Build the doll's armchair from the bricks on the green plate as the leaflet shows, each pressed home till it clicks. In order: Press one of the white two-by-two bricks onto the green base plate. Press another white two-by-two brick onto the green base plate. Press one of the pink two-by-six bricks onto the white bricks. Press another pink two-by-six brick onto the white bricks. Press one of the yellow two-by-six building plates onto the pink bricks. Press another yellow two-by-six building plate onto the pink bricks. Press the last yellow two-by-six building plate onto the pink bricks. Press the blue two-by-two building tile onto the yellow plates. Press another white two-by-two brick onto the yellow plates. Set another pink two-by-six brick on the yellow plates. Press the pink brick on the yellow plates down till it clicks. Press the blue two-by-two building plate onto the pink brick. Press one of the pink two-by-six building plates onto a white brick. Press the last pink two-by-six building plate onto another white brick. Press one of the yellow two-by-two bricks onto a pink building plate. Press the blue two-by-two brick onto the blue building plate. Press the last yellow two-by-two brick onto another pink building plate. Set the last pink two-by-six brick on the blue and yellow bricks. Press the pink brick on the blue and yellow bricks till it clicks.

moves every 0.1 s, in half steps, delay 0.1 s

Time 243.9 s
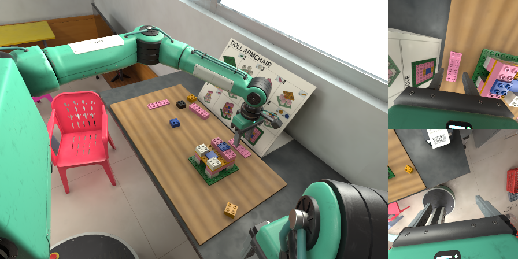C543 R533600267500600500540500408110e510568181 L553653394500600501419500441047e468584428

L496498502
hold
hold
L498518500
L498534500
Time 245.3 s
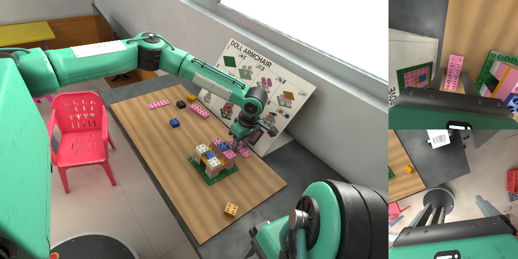C543 R533600267500600500540500408110e510568181 L553662394500600501419500441047e468589428

L496498500500500500469
hold
L498498502
L498494502500492500500
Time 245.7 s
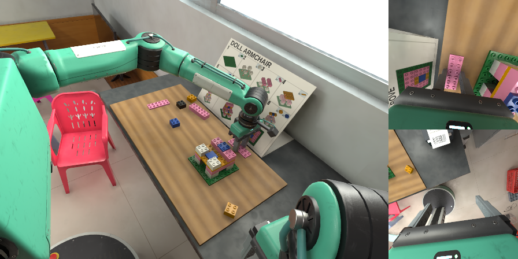C543 R533600267500600500540500408110e510568181 L553662394500600501419500441031e468589428

L498484500500476498500
Re502498504 L496472498500466498500e500484500
L492466499498464500500e498478502
L488460499498464500500
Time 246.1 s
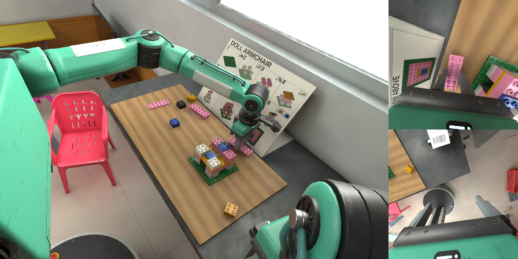C543 R533600267500600500540500408110e510568181 L553658394500600501431501427031e468587428

L486452497500462500500
L484446495500462500500
L484444495500464500500
L484446495500464500500
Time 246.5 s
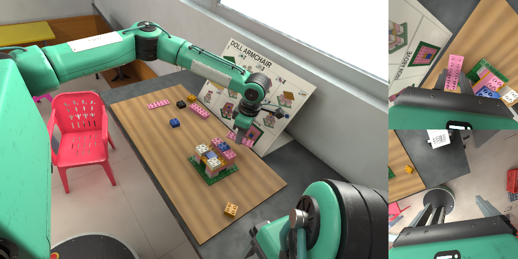C543 R533600267500600500540500408110e510568181 L550648393500600501454500411031e466581430

L486446495498464500500
L477458492498464500500e490472507
L463474485500462500500e485480513
L452488482500462500500e481488518
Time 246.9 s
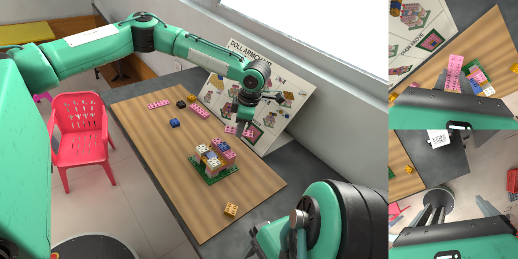C543 R534600267500600500540500408110e510568181 L547638391500600500480500402031e464575432

L448494480500464500500
L448494478500464500500
L448496478498464500500
L448496480498464500500
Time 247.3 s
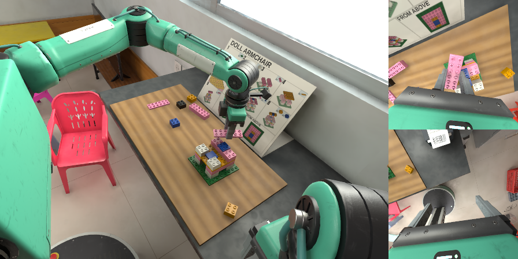C543 R533600267500600500540500408110e510568181 L536637386500600501508501400031e459572436

L448496480498462500500
L452500480500462500500
L461508485500464500500e492498507
L473514490500464500500e494496504
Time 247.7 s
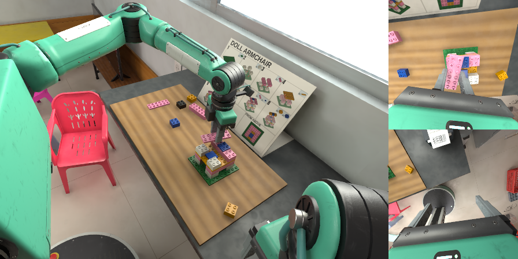C543 R533600267500600500540500408110e510568181 L526637382500600500535500406031e455572440

L484516495498464500500
L492512497498472500500
L496506500500486500500
hold
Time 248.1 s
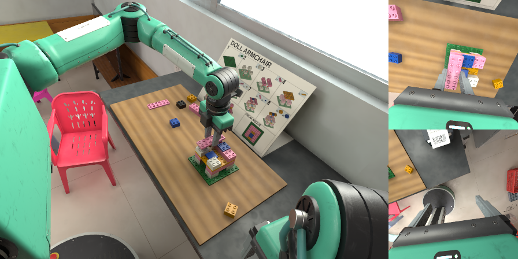C543 R533600267500600500540500408110e510568181 L523640381500600500556500417031e454572441

hold
hold
L496506502
L494514502
L496514502
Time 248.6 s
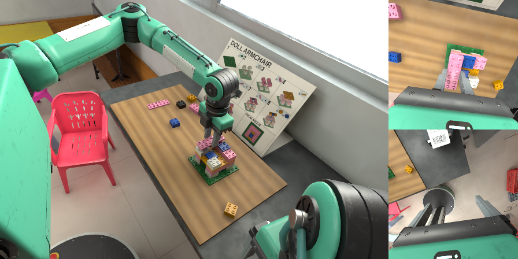C543 R533600267500600500540500408110e510568181 L523641381500600500556500417031e454572441

L498508500
L500504496
hold
L498502498
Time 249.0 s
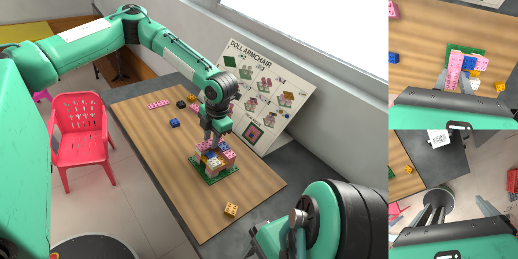C543 R533600267500600500540500408110e510568181 L523643380499600500556500417031e454573441

L496500498
L498500500
L502500504
L498500502
L494500500
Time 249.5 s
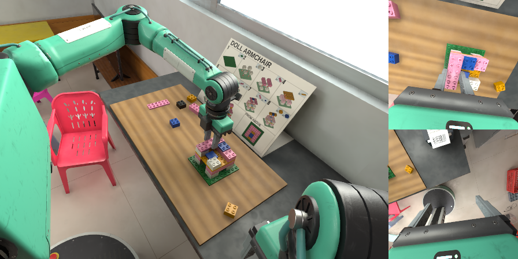C543 R533600267500600500540500408110e510568181 L523643381499600500556500417031e454573441

L494502500
L496504500
L496510500
L496518500
L496522500502500502500
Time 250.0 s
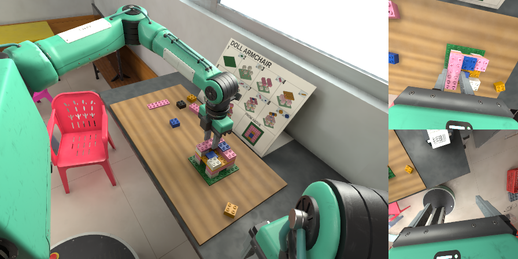C543 R533600267500600500540500408110e510568181 L523643381500600500556500417031e454574441

L496526500
L496524500498500500500
L496522500494500496500
L496522500496500498500
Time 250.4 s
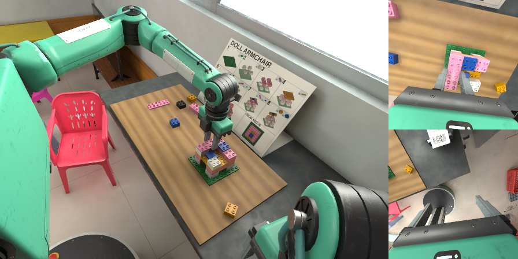C543 R533600267500600500540500408110e510568181 L523644381501600500556500417031e455574441

L496522500500500504500
hold
L496520500
hold
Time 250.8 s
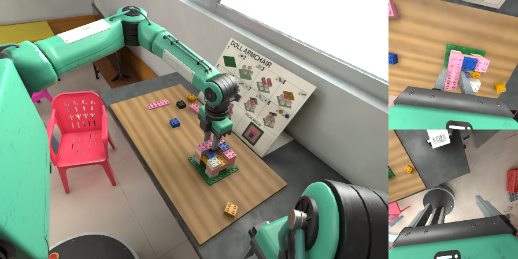C543 R533600267500600500540500408110e510568181 L523644381500600500556500417031e454575441

hold
L496510500
L496502500500500500510
L496500500500500500508
L496498500
hold
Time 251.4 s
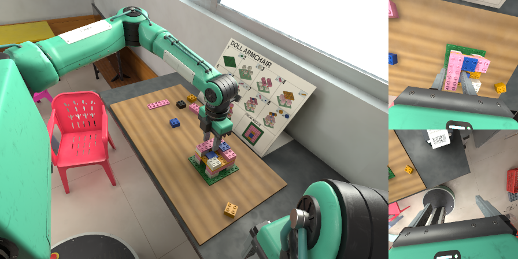C543 R534600267500600500540500408110e510568181 L523645381500600500556500417039e454575441

L496492500
L496476502e500484498
L492460507500500500508e492476503
L480458526500502500500e473480518
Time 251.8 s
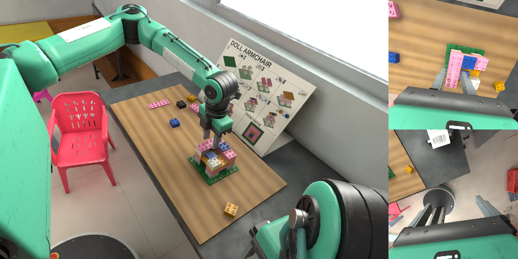C543 R534600267500600500540500408110e510568181 L523641381500600500556500417039e454573441

L464468547e456488532
L447488568e435496545
L438508581
L436518585500502500500
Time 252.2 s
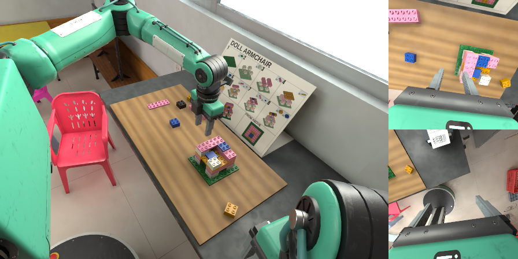C543 R533600267500600500540500408110e510568181 L514637392500600500555500417047e444570448

L436518585
L436518585500502502500
L436518585e414510533
L438518583
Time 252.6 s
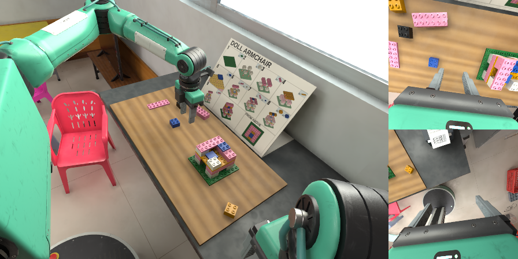C543 R533600267500600500540500408110e510568181 L501641411500600500554500416047e425574458

L438516583500502500500
L436518585
L436518585
L436518583e418514508
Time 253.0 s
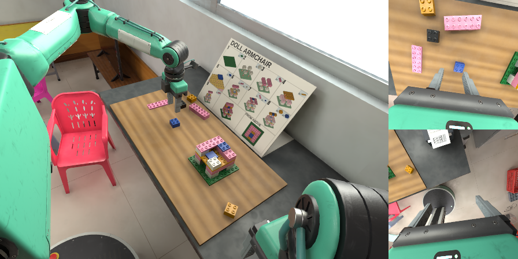C543 R533600268500600500540500408110e510568181 L488645429500600500553500415047e405577464

L438516581500502500500e420510504
L444514575e428512502
L449516566e440512499
L462522549502502502500
